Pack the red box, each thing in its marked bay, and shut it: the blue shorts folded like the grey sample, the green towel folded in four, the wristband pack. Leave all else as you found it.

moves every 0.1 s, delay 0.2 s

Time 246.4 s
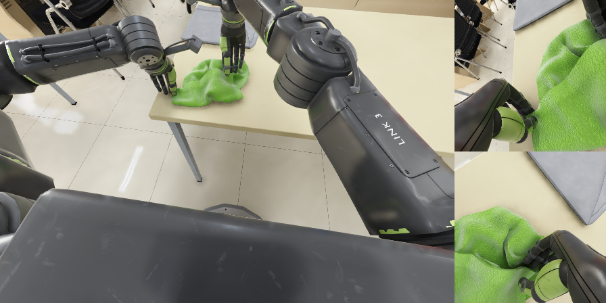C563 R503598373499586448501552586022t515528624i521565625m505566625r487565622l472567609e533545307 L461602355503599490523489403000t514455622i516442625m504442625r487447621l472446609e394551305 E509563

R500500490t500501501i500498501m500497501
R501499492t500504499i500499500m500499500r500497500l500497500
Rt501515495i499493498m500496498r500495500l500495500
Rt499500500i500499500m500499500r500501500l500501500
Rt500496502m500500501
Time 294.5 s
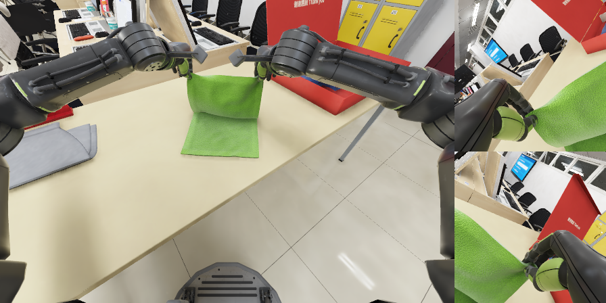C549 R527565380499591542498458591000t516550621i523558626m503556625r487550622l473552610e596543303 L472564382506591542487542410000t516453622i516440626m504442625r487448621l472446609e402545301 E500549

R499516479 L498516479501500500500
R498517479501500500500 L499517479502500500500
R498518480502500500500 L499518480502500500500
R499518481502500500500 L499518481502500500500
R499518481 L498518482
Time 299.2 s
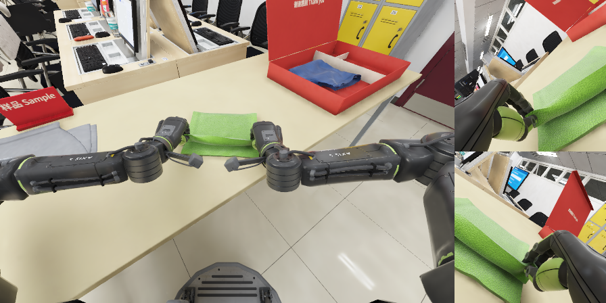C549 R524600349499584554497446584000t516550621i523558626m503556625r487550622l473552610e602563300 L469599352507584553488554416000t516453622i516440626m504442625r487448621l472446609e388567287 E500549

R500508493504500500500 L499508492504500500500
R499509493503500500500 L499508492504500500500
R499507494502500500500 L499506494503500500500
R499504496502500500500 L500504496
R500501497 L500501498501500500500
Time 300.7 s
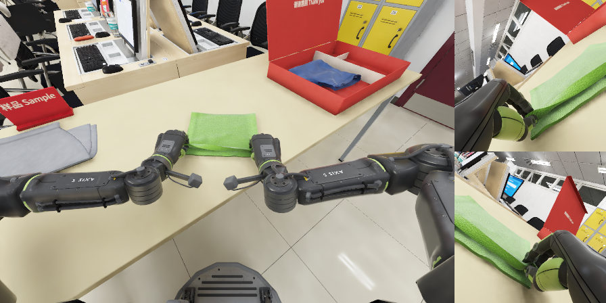C549 R524606345498580560497440580000t516550621i523558626m503556625r487550622l473552610e601570299 L469605347508580560488560421000t516453622i516440626m504442625r487448621l472446609e387573283 E500549

R500498501t499484504i498502499m501504500r500511500l499509500e499495502 L501498501t499512503i503500500m500498500r500492500l500492500
R500498501t500482504i498502499m501505500l499508500 Lt496514502i502499499r500493500l501494500
R500497501t500479504i498502499m501507500r500507500l500506500 L500498501t496515502i502497499m500496500r500494500l500493500
Rt500489501i499503500l501505500 L501497501t498509501l500496500
R501498500t500492501m500502500 Li500498501
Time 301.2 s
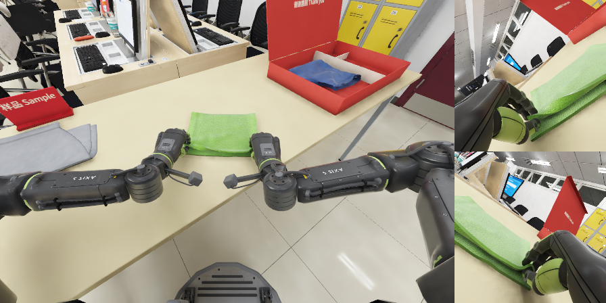C549 R524606346498580560497440580005t515539623i522559625m504559625r487559622l472560610e601569300 L469604348508580560489560421007t516463624i520441626m504441625r487441621l472439609e387573284 E500549

Li499499500r500499500
Lt500502500i499500500
R500500499
Rt499496501
Rt499494501i500502500m500501500r500502500l500502500 Lt500503500i500498500m500498500r500498500l500498500
R500500494 L500499495
R500500488t499491501i500504500m500504500r500504500l500504500 L500498489t501506500i500496500m500496500r500496500l500496500
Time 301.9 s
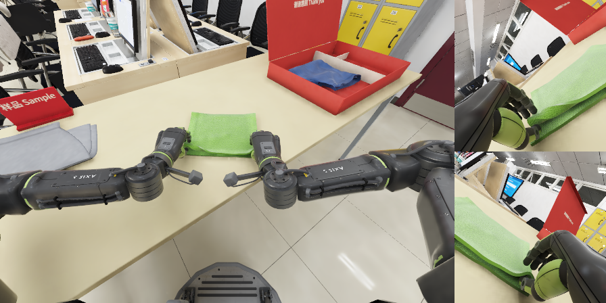C549 R524605347498580560497440580017t515531624i521562625m504563625r487563622l473565610e601568300 L469604349508580560489560421017t514470624i521438625m504437625r487437621l472435609e387573284 E500549

R500498481498500500500t499491501 L501495482498500500500t501506501e496496498
R500495478495500500500t499488500i500504500m500505500r500504500l500504500 L501492479495500500500t501509501i500495500m500496500r500495500l500495500e497491500
R500489483492499499500t500489500i500503500r500503500 L500487484492501500500r500497500
R500484490489499499500t500490500i500504500m500504500r500504500l500504500 L501483491490501501500t500503500i500496500m500496500r500496500l500496500
R500481498488499499500t500497500 L502480498489502502500t499499500
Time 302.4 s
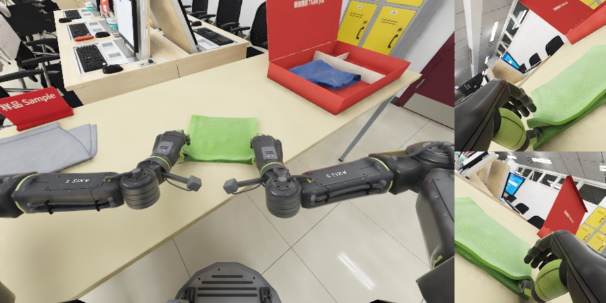C549 R523604340498582558498442582027t514525625i521567625m504567625r487567622l473570610e601569300 L469602342508582557489558419027t515476625i521433625m504433625r487432621l472431609e386571283 E500549

R500480504489498499500t500502500i500504500m500503500r500503500l500504500 L502479504488502502500t499500500i500497500m500496500r500497500l500497500
R500479508489498499500t501504500i500502500r500502500e505478500 L501479509488502501500
R499478510489498499500t501502500i500503500m500503500r500503500l500503500e502477501 L502478510489502501500t500502500i500497500m500497500r500497500l500496500
R498478511489498500500e501479501 L502478511489502502500
R498479512488498500500t500499500i500502500m500503500r500503500l500502500e500482502 L502479512489503502500t500502500i500497500m500498500r500497500
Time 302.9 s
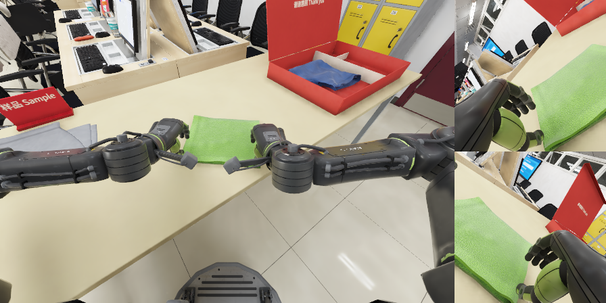C549 R523596338498591541495459591038t515518624i521572625m504571625r487572622l473574610e603559300 L469594341507591541485541410035t515479625i521428625m504428625r487428621l472426610e386561286 E500549

R499479514488498499500 L502478514489503502500
R499479516489498499500t500498500i500502500m500502500r500502500l500502500 L502479516489502502500t500502500i500498500m500498500r500498500l500499500
R498479518489497499500 L502480519489502502500
R498480520489497499500t500498500m500501500r500501500 L502481520489502502500t500502500i500499500l500498500
R498482520491498499500i500501500 L502482520490502502500
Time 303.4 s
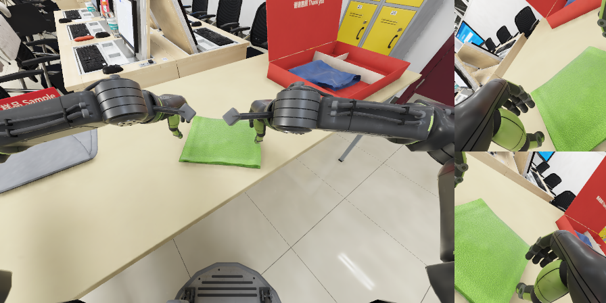C549 R522586345498598520491480597041t515519624i521575625m504575625r487576622l473577610e601550301 L470584347504598521480521404041t515481625i521425625m504425625r487424621l472423610e390551291 E500549

R499485518493499499500m500501500r500501500l500501500 L502485517492502502500m500499500r500499500
R500489513495499499500 L502489513495502501500
R500492509496499500500 L501492508497501500500
L500496503
R500498500 L500498500
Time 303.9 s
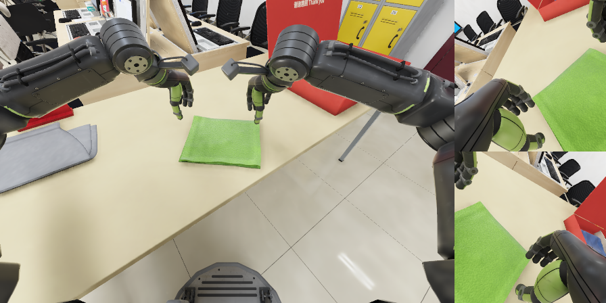C549 R521576355500600502487498599044t515517624i521576625m504577625r487577622l473579610e596545304 L471575358501600502475502403044t515483625i521424625m504423625r487423621l472421610e398545297 E500549

hold
hold
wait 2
R501499500 L500500499
hold
hold
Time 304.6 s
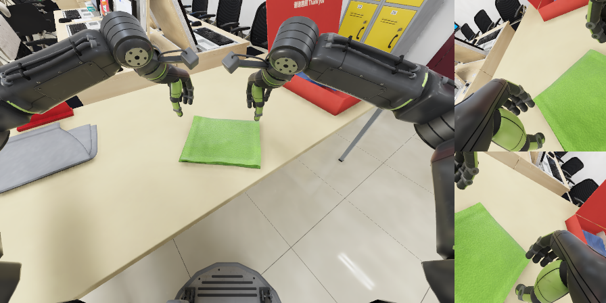C549 R521576356500600500486500599044t515517624i521576625m504577625r487577622l473579610e595544304 L471574359501600501475501403044t515483625i521424625m504423625r487423621l472421610e399545298 E500549

hold
R501497499e500495499 L500497499e501494500
R501491499e500489499 L500491499e501488500
R500482499e499483500 L500482499e501483501
R500476499e499478501 L500475499e502479501
R500473499e498476501 L500473499e502476501
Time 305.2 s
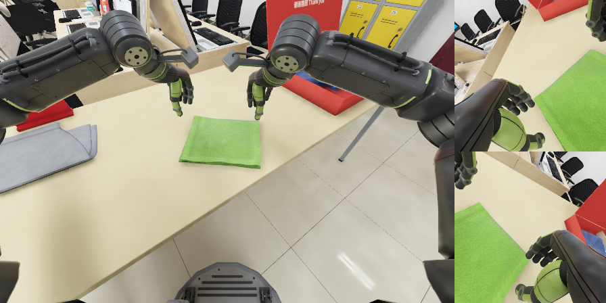C549 R522575357500600500486500599044t515517624i521576625m504577625r487577622l473579610e595542304 L470574359501600500475501403044t515483625i521424625m504423625r487423621l472421610e398543298 E500549

R500474499e499477501 L500474499e502477501
R500476499e499478501 L500476499e502478501
R500478499e499479500 L500477499e501478501
R500481499e500481500 L501481499e501480501
R500488498e500485500 L500488499e500485501
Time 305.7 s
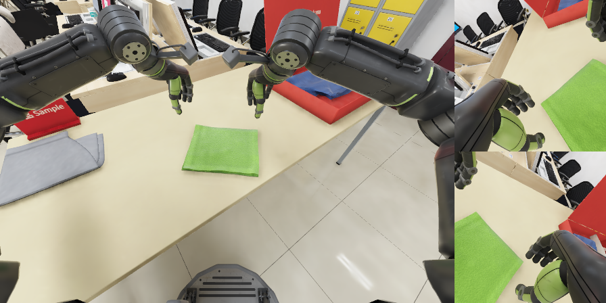C549 R522574357500600500486500599044t515517624i521576625m504577625r487577622l473579610e595542304 L470572359501600500475501403044t515483625i521424625m504423625r487423621l472421610e399543298 E500549

hold
hold
hold
L501497499500500500500
hold
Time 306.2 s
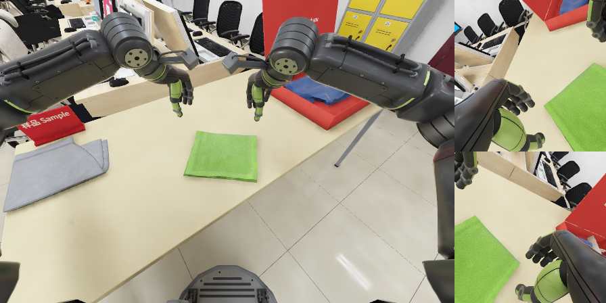C549 R522576356500600500486500599044t515517624i521576625m504577625r487577622l473579610e595543304 L470574359501600500475501403044t515483625i521424625m504423625r487423621l472421610e398544298 E500549

R501498499 B500499501
L500499499 B500495506
B501488514
B501481522
R503499500500500500500 L503498499500500501500 B502474529
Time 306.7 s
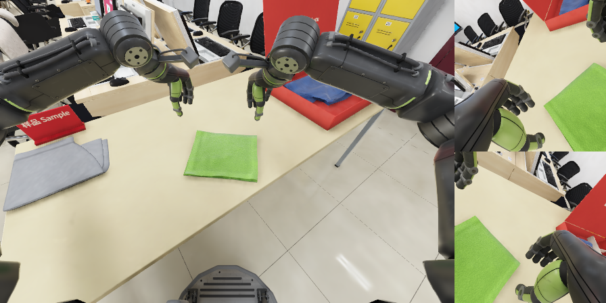C549 R522575356500600500486500599044t515517624i521576625m504577625r487577622l473579610e596543304 L471574359501600500475500403044t515483625i521424625m504423625r487423621l472421610e399544297 E500549

R503499499 B503468536
L502499499 B504463544
B504458550
B504452555
B505447561
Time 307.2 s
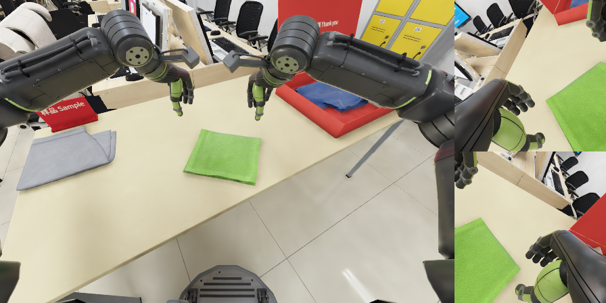C549 R522575356500600500486500599044t515517624i521576625m504577625r487577622l473579610e596543304 L471574359500600500475500403044t515483625i521424625m504423625r487423621l472421610e399544298 E500549

B506443566
B507440570
B508437573
R500500500 B509435576
B509433579
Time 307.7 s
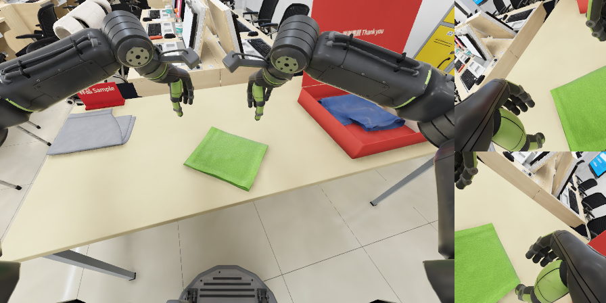C549 R522575357500600500486500599044t515517624i521576625m504577625r487577622l473579610e595543304 L471574359500600500475500403044t515483625i521424625m504423625r487423621l472421610e399544298 E500549

B508431581
B508431581
B509431580
B509431580
B508432579
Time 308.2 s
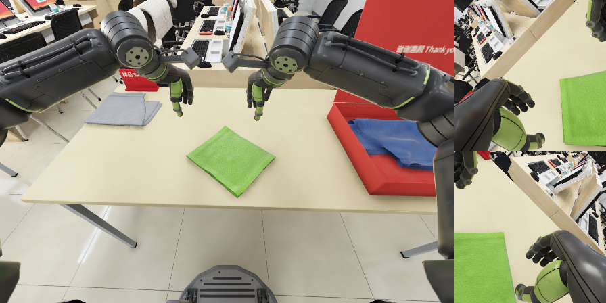C549 R522575357500600500486500599044t515517624i521576625m504577625r487577622l473579610e595543304 L470574359500600500475500403044t515483625i521424625m504423625r487423621l472421610e399544298 E500549

B508435576
B508438573
B507441569
B506444565
B505449560
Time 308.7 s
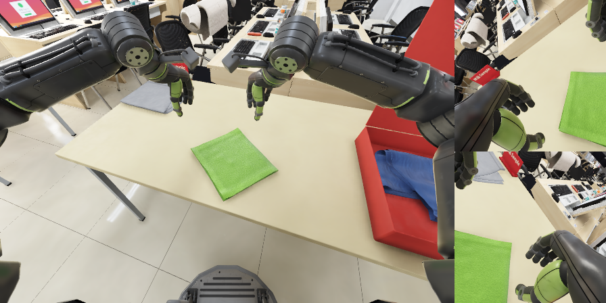C549 R522575357500600500486500599044t515517624i521576625m504577625r487577622l473579610e595543304 L470574359500600500475500403044t515483625i521424625m504423625r487423621l472421610e398544298 E500549

B505453555
B504458548
L498499499 B503464541
B502470535
B502477528
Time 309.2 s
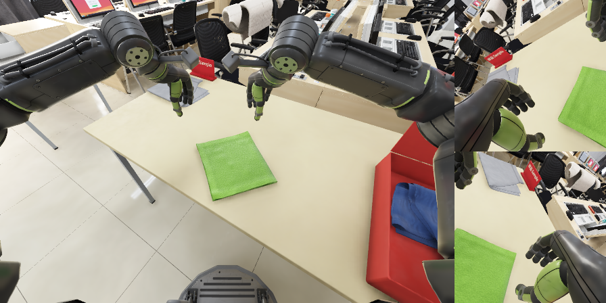C549 R522575357500600500486500599044t515517624i521576625m504577625r487577622l473579610e595543304 L470574359500600500475500403044t515483625i521424625m504423625r487423621l472421610e398544298 E500549

B501483520
B501489512
hold
hold
hold
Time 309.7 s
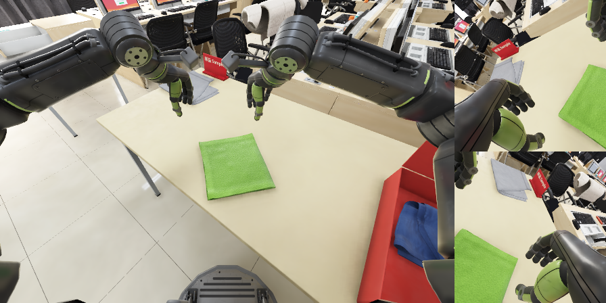C549 R521575356500600500486500599044t515517624i521576625m504577625r487577622l473579610e595543304 L470574359500600500475500403044t515483625i521424625m504423625r487423621l472421610e398544298 E500549

hold
hold
hold
R501503503500499500500 L503503501500499500500
R501507508499497500500 L505507503499498500500
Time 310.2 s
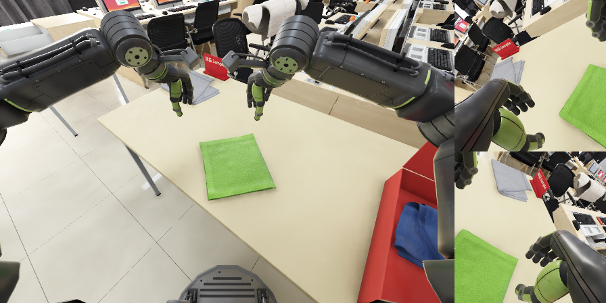C549 R522575356500600500486500599044t515517624i521576625m504577625r487577622l473579610e595543304 L470574359500600500475500403044t515483625i521424625m504423625r487423621l472421610e399544298 E500549

R502512514499495500500 L507512506499497500500
R503516519499494500500m500499500 L509516507499496501500m500501500
R502520521498493499500 L510521508498495501500
R502523522498492499500 L511525510497494500500
R502526522499492500500 L510527509498494500500
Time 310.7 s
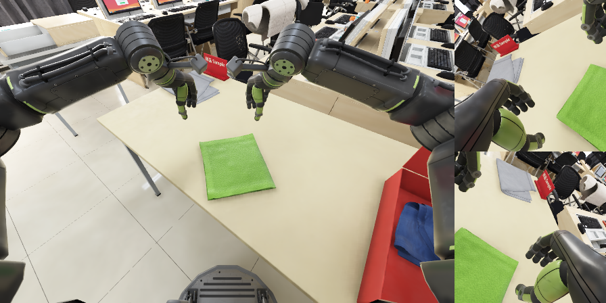C549 R522580361500600499481501598044t515517624i521576625m504577625r487577622l473579610e595546305 L473578361500600499479499402044t515483625i521424625m504423625r487423621l472421610e402546300 E500549

R502526520499492500500i500499500r500499500l500499500 L509527508498495500500r500501500l500501500
R501527518499492500500 L508527508498495501500
R500527516498492500500 L507528507498494501500e513510507
R500528514498492499500 L506529506498494500500e512509506
R499528512499492499500e489511504 L505529505498495500500e512513506
